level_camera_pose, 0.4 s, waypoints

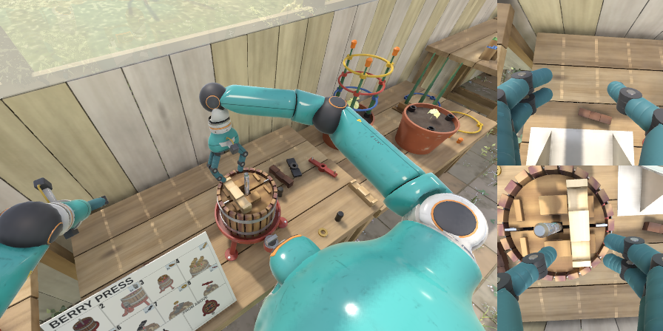R -62 556 458, 12 97 -23, -84 -2 -55, 48, tips 0 -33 146, 12 32 147, -12 32 147. L -406 492 286, -35 76 54, 84 0 55, 57, tips 0 37 145, 12 -36 146, -12 -37 147. Base. Camera 905, -1 75 66, 100 1 0
R484639365512597477416498445048t500500500i500500500m500500500 L398623321465576554584500555057t500500500i500500500m500500500 B500500500

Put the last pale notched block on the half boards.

R477652379488599495403487481049
